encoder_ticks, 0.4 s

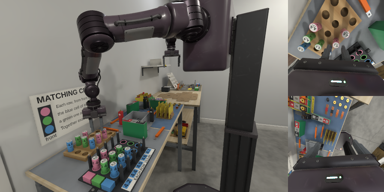R joints 161 61 -146 123 -85 29 -168, 381 -320 404, 0 0 -100, -82 -57 0, 110. L joints 79 54 -107 80 -64 -2 78, 495 358 99, -1 0 -100, -62 -78 0, 35. Torso joints 854. Base. Camera -94 710 407, 59 -78 -22, -80 -59 -5
3881,2748,385,3448,1085,2378,141,110,2947,2664,832,2953,1324,2027,2931,35,854,0,0,2048

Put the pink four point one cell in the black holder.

3880,2746,385,3447,1086,2378,141,110,2938,2657,831,2944,1333,2026,2927,35,854,0,0,2048
